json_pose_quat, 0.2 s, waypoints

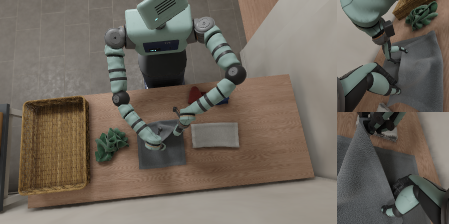R 615 -76 32, -33 -30 -89, 66 60 -45, 39, tips 12 14 104, 18 65 105, 3 65 105. L 559 46 101, -11 7 -99, -83 55 13, 0, tips 11 -29 106, 14 -43 106, 4 -41 106. Base. Camera 659 -4 1186, -20 1 -98, 10 99 -1
{"right": {"position": [0.615, -0.076, 0.032], "rotation": [0.092, -0.392, -0.891, 0.211], "gripper": 0.039, "thumb": [0.012, 0.014, 0.104], "index": [0.018, 0.065, 0.105], "middle": [0.003, 0.065, 0.105]}, "left": {"position": [0.559, 0.046, 0.101], "rotation": [0.030, 0.473, -0.879, -0.055], "gripper": 0.000, "thumb": [0.011, -0.029, 0.106], "index": [0.014, -0.043, 0.106], "middle": [0.004, -0.041, 0.106]}, "base": [0.000, 0.000, 0.000]}

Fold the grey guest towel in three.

{"right": {"position": [0.607, -0.085, 0.031], "rotation": [0.096, -0.404, -0.885, 0.210], "gripper": 0.040, "thumb": [0.013, 0.014, 0.104], "middle": [0.003, 0.066, 0.105]}, "left": {"position": [0.558, 0.045, 0.102], "rotation": [0.027, 0.473, -0.879, -0.053], "thumb": [0.014, -0.050, 0.099], "index": [0.017, -0.031, 0.101], "middle": [0.004, -0.035, 0.103]}}
